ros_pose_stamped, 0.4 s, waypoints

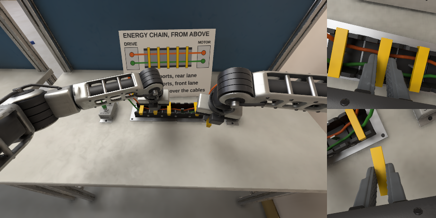R 393 -157 117, 34 -8 -94, -24 -97 0, 15. L 501 34 48, 35 -1 -94, -2 -100 0, 15. Base. Head 0 50. Camera 116 0 491, 64 0 -76, 0 -100 0
right_pose: {position: {x: 0.3931, y: -0.1575, z: 0.1173}, orientation: {x: 0.977, y: -0.119, z: 0.174, w: 0.022}}
right_gripper: {position: 0.0149}
left_pose: {position: {x: 0.5012, y: 0.0341, z: 0.0485}, orientation: {x: 0.984, y: -0.011, z: 0.178, w: 0.004}}
left_gripper: {position: 0.0149}
base: {forward: 0.0000, left: 0.0000, turn_left: 0.000}
head: {pan: 0.001, tilt: 0.872}

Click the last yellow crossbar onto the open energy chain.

right_pose: {position: {x: 0.3939, y: -0.1574, z: 0.1174}, orientation: {x: 0.977, y: -0.119, z: 0.174, w: 0.022}}
right_gripper: {position: 0.0003}
left_pose: {position: {x: 0.5012, y: 0.0321, z: 0.0477}, orientation: {x: 0.984, y: -0.010, z: 0.175, w: 0.001}}
left_gripper: {position: 0.0003}
base: {forward: -0.0001, left: 0.0000, turn_left: 0.000}
